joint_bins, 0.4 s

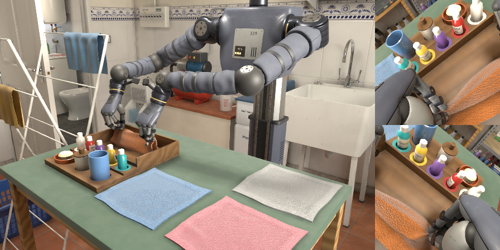R joints 10 61 -18 103 62 -67 17, 465 -373 87, -25 10 -96, 96 11 -24, 0, tips 15 38 123, 22 49 125, 4 50 123, -12 50 119, -28 49 109. L joints 65 -10 -90 73 44 -75 82, 467 -202 87, -26 -10 -96, -96 13 24, 1, tips 16 -31 124, 21 -46 124, 5 -48 122, -12 -47 121, -28 -88 110. Torso joints 810. Base. Camera 1237 634 507, -73 -61 -32, -64 77 -1

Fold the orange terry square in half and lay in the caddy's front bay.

133 124 125 122 129 125 125 0 128 128 128 128 128 128 128 128 128 128 128 128 128 128 128 127 127 128 123 129 130 125 0 128 128 128 128 128 128 128 128 128 128 128 128 128 128 128 128 128 128 128
